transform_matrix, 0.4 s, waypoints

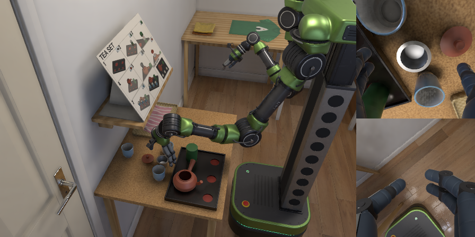R 383 -359 151, 41 -29 -87, -57 -82 0, 28, tips 0 -23 146, 12 22 146, -12 22 147. L 603 379 69, 0 0 -100, 86 -50 -1, 123, tips 0 71 146, 12 -70 147, -12 -69 147. Base. Camera 314 1288 1070, 17 -75 -64, -98 -22 0
right matrix: 0.709 -0.575 0.408 0.383 -0.497 -0.818 -0.289 -0.359 0.500 0.002 -0.866 0.151; gripper: 0.028; thumb: 0.000 -0.023 0.146; index: 0.012 0.022 0.146; middle: -0.012 0.022 0.147
left matrix: 0.502 0.865 -0.005 0.603 0.865 -0.502 0.003 0.379 0.000 -0.006 -1.000 0.069; gripper: 0.123; thumb: 0.000 0.071 0.146; index: 0.012 -0.070 0.147; middle: -0.012 -0.069 0.147
base: 0.000 0.000 0.000

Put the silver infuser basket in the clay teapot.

right thumb: 0.000 -0.024 0.146; index: 0.012 0.022 0.147; middle: -0.012 0.023 0.147
left matrix: 0.506 0.863 -0.006 0.603 0.863 -0.506 -0.001 0.379 -0.004 -0.005 -1.000 0.066; gripper: 0.108; thumb: 0.000 0.061 0.146; index: 0.012 -0.060 0.147; middle: -0.012 -0.060 0.147
